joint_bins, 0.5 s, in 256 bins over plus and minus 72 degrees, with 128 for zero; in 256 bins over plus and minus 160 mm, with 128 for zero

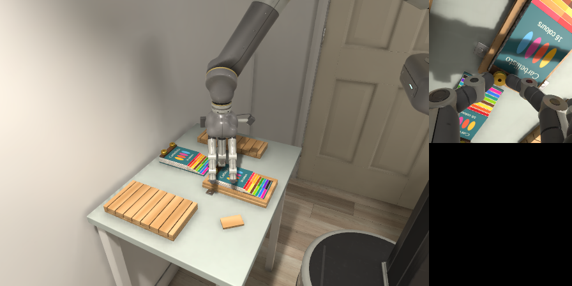R joints -9 60 9 88 -24 38 -96, 633 163 69, 0 0 -100, -39 92 0, 16, tips 0 -22 175, 30 115 165, 0 17 178, -30 115 165. Torso joints 893. Base. Camera 369 869 599, 32 -79 -53, -93 -37 -1

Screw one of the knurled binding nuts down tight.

111 128 104 128 167 128 211 1 128 128 128 128 118 134 128 128 128 128 119 134 128 128 128 128
